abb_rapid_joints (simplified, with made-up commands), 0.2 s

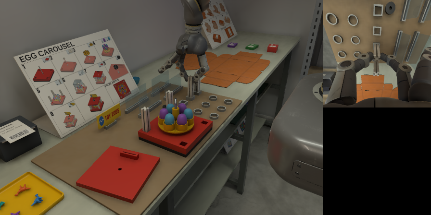R joints 44 49 16 87 -29 51 -38, 589 -344 907, 4 0 -100, 100 3 4, 13, tips 0 -21 176, 30 122 160, 0 16 178, -30 123 158. Torso joints 821. Base. Camera 87 510 1314, 53 -70 -48, -81 -59 -4
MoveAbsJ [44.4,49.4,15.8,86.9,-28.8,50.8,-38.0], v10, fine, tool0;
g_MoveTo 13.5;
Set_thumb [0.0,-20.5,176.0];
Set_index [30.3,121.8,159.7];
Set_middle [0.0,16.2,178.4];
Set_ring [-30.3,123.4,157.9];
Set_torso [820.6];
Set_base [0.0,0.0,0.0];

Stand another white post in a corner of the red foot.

MoveAbsJ [44.5,48.5,15.9,87.3,-28.8,51.4,-38.3], v40, fine, tool0;
g_MoveTo 0.0;
Set_thumb [0.0,-6.5,170.0];
Set_index [30.3,113.8,165.7];
Set_middle [0.0,-4.8,168.4];
Set_ring [-30.3,115.4,163.9];
